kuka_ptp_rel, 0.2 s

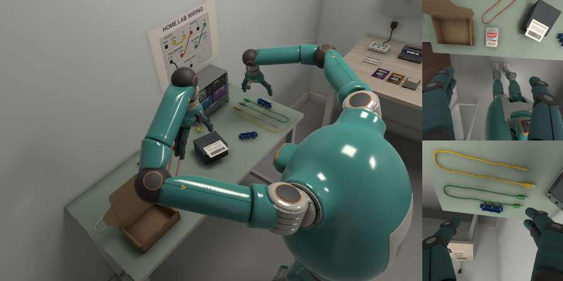R joints 87 66 -75 77 77 -90 18, 565 -407 150, 6 -32 -94, 98 22 -1, 113, tips 0 -66 145, 12 65 147, -12 65 147. L joints 104 63 -54 104 -69 111 -19, 406 169 360, 0 0 -100, 0 -100 0, 126, tips 0 75 145, 12 -74 147, -12 -74 147. Torso joints 474. Base. Camera -170 645 1077, 52 -49 -70, -75 -66 -9

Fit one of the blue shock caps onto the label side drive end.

R: PTP_REL {A1 -1.85, A2 -4.43, A3 -2.84, A4 -10.35, A5 -6.18, A6 1.02, A7 2.59}
R: GRIP(113.3)
